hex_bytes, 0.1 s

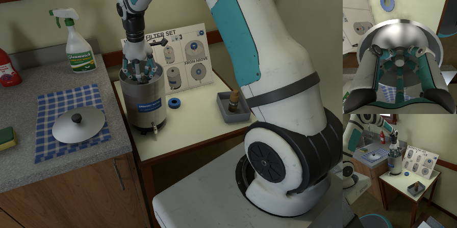R -132 503 742, 0 100 0, -58 0 -81, 38, tips 0 -28 146, 26 -8 147, 16 22 147, -15 22 146, -26 -8 147. Base. Camera 741, -2 69 72, 100 4 0

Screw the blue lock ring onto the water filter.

7FF7FF79980080081CB518007D180482F7EE80581681D8067E182D8027DD7F0804800800800
